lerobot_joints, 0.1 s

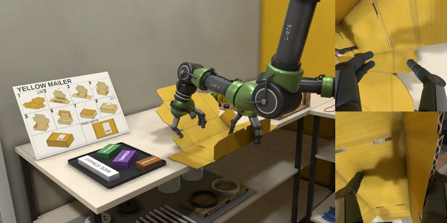R joints -26 -9 100 -16 -54 -142, 443 -54 816, 1 14 -99, -100 8 0, 121, tips 0 -72 145, 12 66 147, -12 66 147. L joints -4 5 96 -13 -83 -104, 542 154 879, 9 -43 -90, 40 84 -37, 72, tips 0 44 146, 12 -46 147, -12 -44 147. Torso joints 703. Base. Camera -307 1022 1306, 72 -64 -28, -67 -74 -5
{"right_j1.pos": -25.7, "right_j2.pos": -8.8, "right_j3.pos": 99.8, "right_j4.pos": -16.5, "right_j5.pos": -53.5, "right_j6.pos": -141.6, "right_grip.pos": 96, "right_thumb_x.pos": 0.0, "right_thumb_y.pos": -71.7, "right_thumb_z.pos": 144.9, "right_index_x.pos": 11.5, "right_index_y.pos": 65.7, "right_index_z.pos": 147.3, "right_middle_x.pos": -11.5, "right_middle_y.pos": 66.4, "right_middle_z.pos": 147.3, "left_j1.pos": -4.1, "left_j2.pos": 5.4, "left_j3.pos": 95.9, "left_j4.pos": -13.4, "left_j5.pos": -83.1, "left_j6.pos": -103.8, "left_grip.pos": 57, "left_thumb_x.pos": 0.0, "left_thumb_y.pos": 44.5, "left_thumb_z.pos": 145.9, "left_index_x.pos": 11.5, "left_index_y.pos": -46.3, "left_index_z.pos": 146.7, "left_middle_x.pos": -11.5, "left_middle_y.pos": -43.9, "left_middle_z.pos": 146.8, "t1.pos": 702.5, "forward.pos": 0.0, "left.pos": 0.0, "turn_left.pos": 0.0}

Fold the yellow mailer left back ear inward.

{"right_j1.pos": -24.9, "right_j2.pos": -7.4, "right_j3.pos": 97.4, "right_j4.pos": -14.1, "right_j5.pos": -54.8, "right_j6.pos": -143.2, "right_grip.pos": 94, "right_thumb_x.pos": 0.0, "right_thumb_y.pos": -68.8, "right_thumb_z.pos": 146.9, "right_index_x.pos": 11.5, "right_index_y.pos": 67.0, "right_index_z.pos": 147.5, "right_middle_x.pos": -11.5, "right_middle_y.pos": 66.6, "right_middle_z.pos": 147.4, "left_j1.pos": 7.6, "left_j2.pos": 7.5, "left_j3.pos": 89.0, "left_j4.pos": 8.5, "left_j5.pos": -67.2, "left_j6.pos": -126.2, "left_grip.pos": 48, "left_thumb_x.pos": 0.0, "left_thumb_y.pos": 39.0, "left_thumb_z.pos": 145.3, "left_index_x.pos": 11.5, "left_index_y.pos": -41.5, "left_index_z.pos": 146.6, "left_middle_x.pos": -11.5, "left_middle_y.pos": -40.5, "left_middle_z.pos": 146.8, "t1.pos": 701.7, "forward.pos": 0.0, "left.pos": -0.1, "turn_left.pos": 0.0}
